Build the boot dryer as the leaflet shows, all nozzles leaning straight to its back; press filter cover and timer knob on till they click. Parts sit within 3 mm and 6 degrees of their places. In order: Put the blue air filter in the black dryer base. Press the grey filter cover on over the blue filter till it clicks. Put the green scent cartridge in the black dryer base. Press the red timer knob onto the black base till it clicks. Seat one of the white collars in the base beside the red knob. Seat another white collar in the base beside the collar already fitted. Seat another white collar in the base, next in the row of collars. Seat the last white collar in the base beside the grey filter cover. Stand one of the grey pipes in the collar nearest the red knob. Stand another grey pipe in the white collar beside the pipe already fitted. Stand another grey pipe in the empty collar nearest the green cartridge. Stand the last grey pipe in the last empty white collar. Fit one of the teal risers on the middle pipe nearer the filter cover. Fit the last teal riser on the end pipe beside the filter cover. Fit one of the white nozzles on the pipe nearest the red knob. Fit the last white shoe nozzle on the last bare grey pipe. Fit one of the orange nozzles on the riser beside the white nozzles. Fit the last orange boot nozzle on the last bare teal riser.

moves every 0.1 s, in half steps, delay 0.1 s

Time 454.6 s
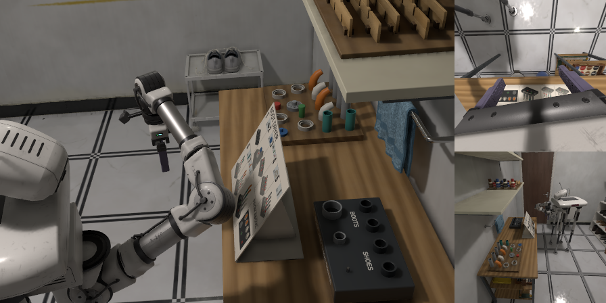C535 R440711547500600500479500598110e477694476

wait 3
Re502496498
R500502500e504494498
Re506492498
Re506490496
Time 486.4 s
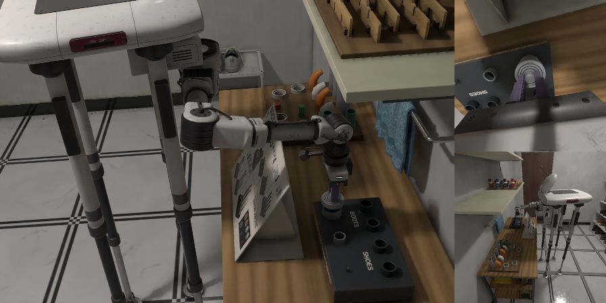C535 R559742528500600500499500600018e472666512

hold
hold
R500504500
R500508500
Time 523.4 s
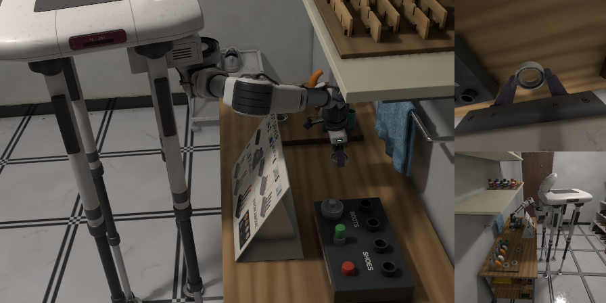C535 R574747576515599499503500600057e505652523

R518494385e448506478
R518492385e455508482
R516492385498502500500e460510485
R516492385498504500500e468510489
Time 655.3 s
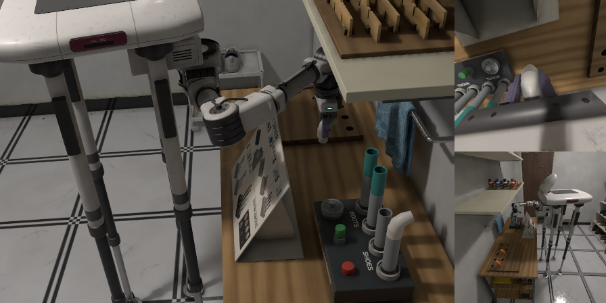C535 R558712566500600500501500600033e487665514

R506486384e450504493
R506486384e460506495
R509486387e470502497
R513486386e484500498
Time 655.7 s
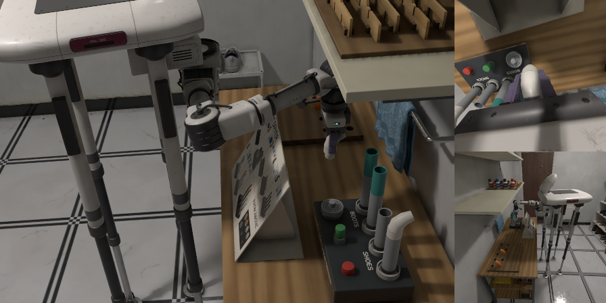C535 R559709538500600500501500600033e474666512

R518486385e492494500
R524486386
R531488390
R540488394498502500500e538492504
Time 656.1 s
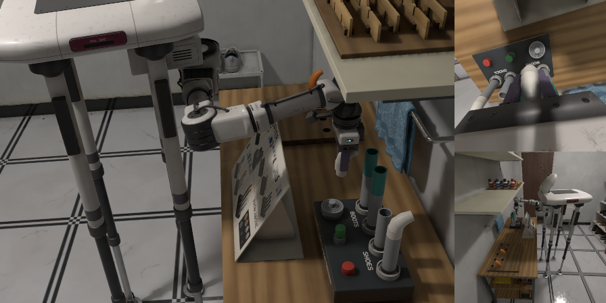C535 R563706517500600500501500600033e474666512

R550488396e554488508
R564492406e575490513
R575502423e590496518
R573518447e583502521
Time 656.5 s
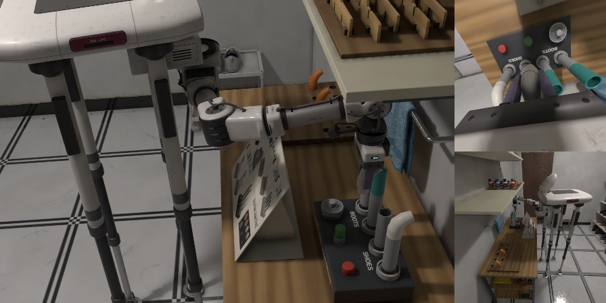C535 R573705497499600501502499600033e485665513

R562530469496500499500
R540536486
R519532496
R508522502
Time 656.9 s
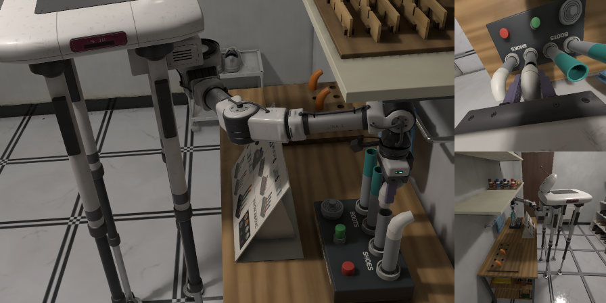C535 R584711490499600499502501600033e499667517

hold
hold
hold
R500502500
R500508500
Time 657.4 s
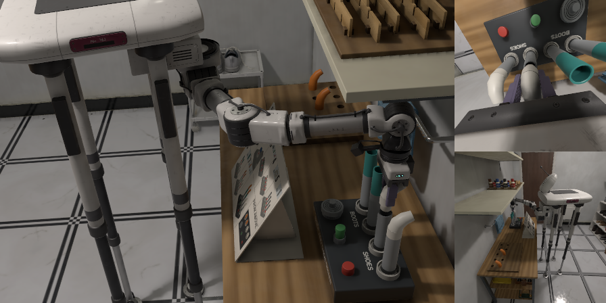C535 R584712491500600499502501600033e499668517

R500516500
R500520502
R500524502
R500526500
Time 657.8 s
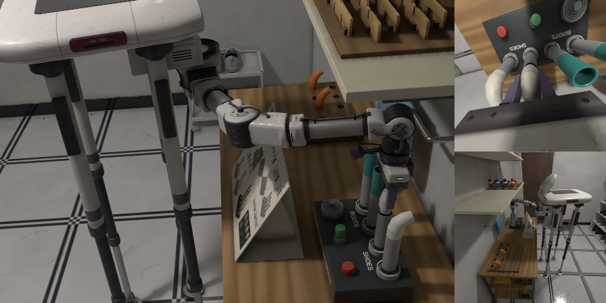C535 R584715491500600499502501600033e499670516

R500526500
R500522500
R500514500
hold
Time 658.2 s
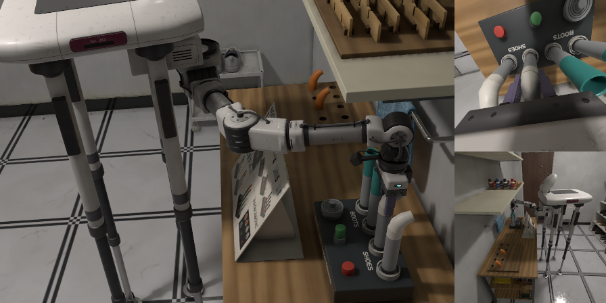C535 R584720491500600499502501600033e498673516

hold
R500500500500500500523
R500498500
hold
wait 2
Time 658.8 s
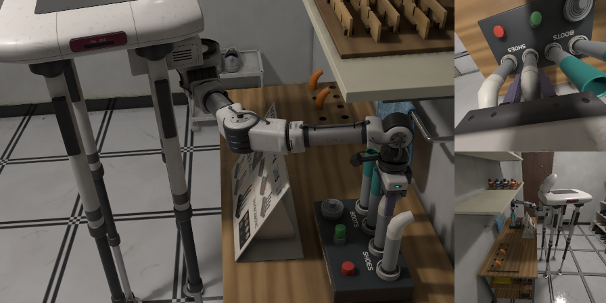C535 R584720491500600499502501600039e498673516

hold
hold
hold
Re500484500
Re500464502
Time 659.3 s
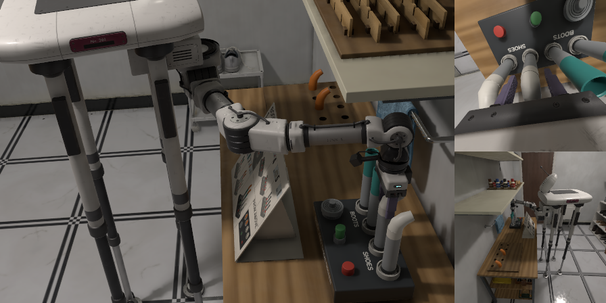C535 R584720491500600499502501600056e498673516

Re497448505
Re501452506
Re502452509
Re502462509
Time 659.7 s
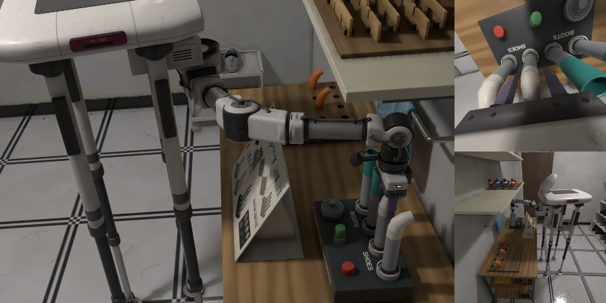C535 R584720491500600499502501600056e498664517

hold
hold
hold
R481500504502500500500
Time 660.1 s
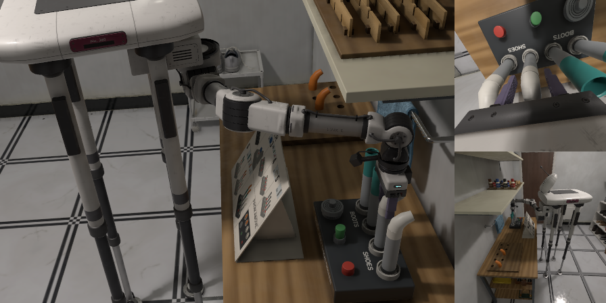C535 R584720491500600499502501600056e498659518

R457500509
R433502524e426478483
R422502544e413470487
R427506570e418472492
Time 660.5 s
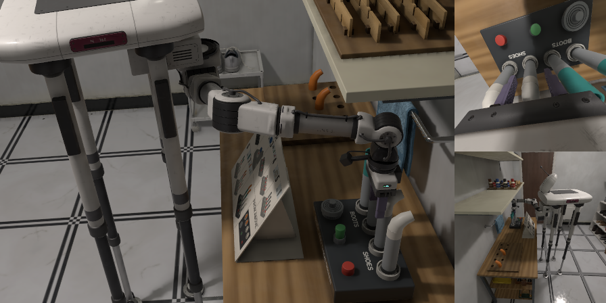C535 R574720494500600499502501600056e484655515

R441508589e433478497
R459508601502498500500e457482501
R472506606e470480504
R481508611e489486504
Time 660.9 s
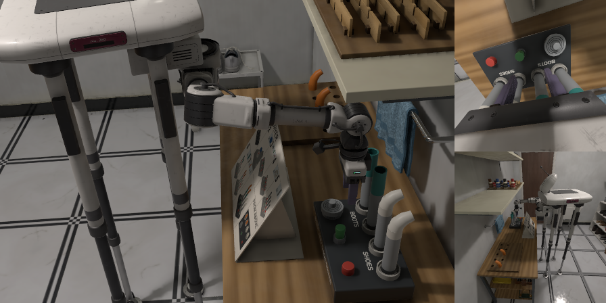C535 R563722513500600499502501600056e473651515

R487508612502500502497e501514496
R493508611e512520494
R499508613
R501508613500498500500
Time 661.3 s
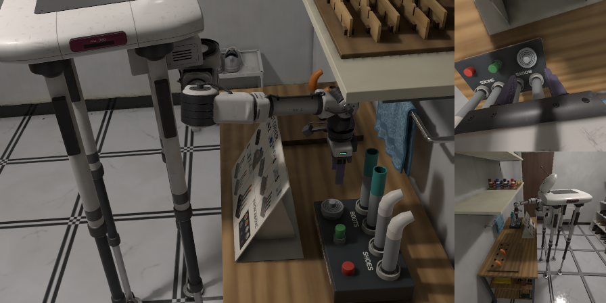C535 R561724533499600500502500600056e474652515

R502508611e541492507
R504508612e551486511
R506508612e559490513
R508508610e566494517
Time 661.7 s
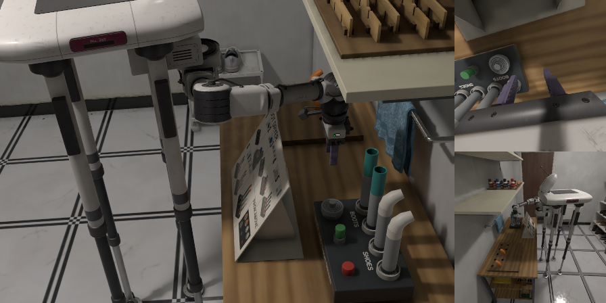C535 R562725556499600499501501600053e483651516

R508508610e571496520
R508506610502498500500e578516520
R510508611e582534518
R510508609
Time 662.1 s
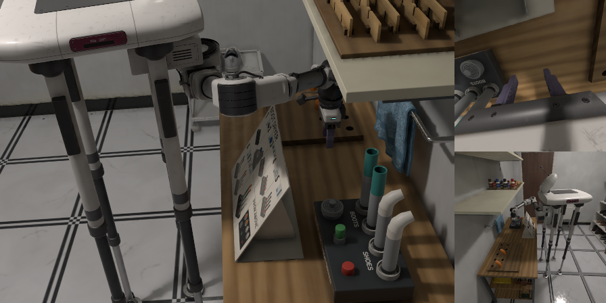C535 R563727583499600499500501600053e502653521

R510508609
R510508611
R512510611e589502561
R512508609500498498500e584500566
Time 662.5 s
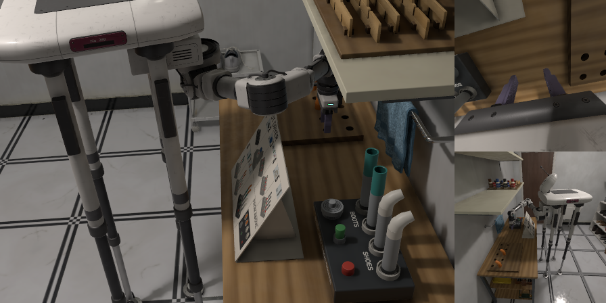C535 R565729603499600500500500600053e517654529

R512508609e580500573
R512508609e577504579
R512508609e572506582
R512508609e567508587
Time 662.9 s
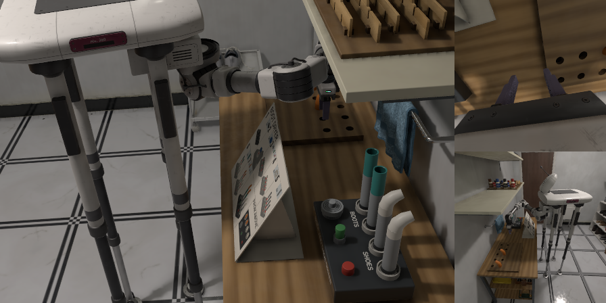C535 R568730626500600499499501600053e534655544

R512508609e561512592
R512508609e555512594
R514508610e548512597
R514508610502498500500e541514599
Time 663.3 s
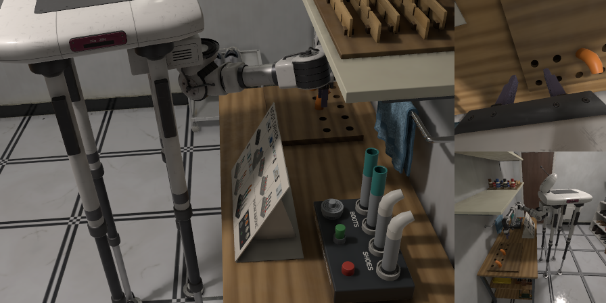C535 R571732649500600499499501600053e547657564

R512508609e534516602
R512510609e528518603
R513514605500500498500e522520603
R512522593e515522589
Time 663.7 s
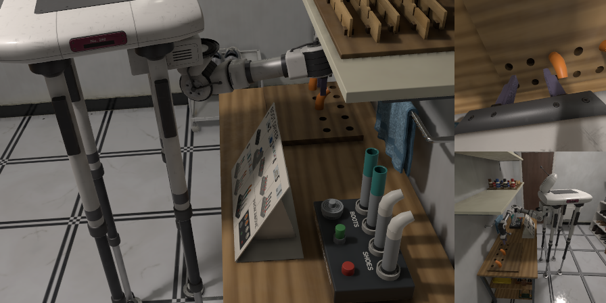C535 R574734672499600500499500600053e555660585

R510528576e510524576
R507530549
R503528523
R503518507
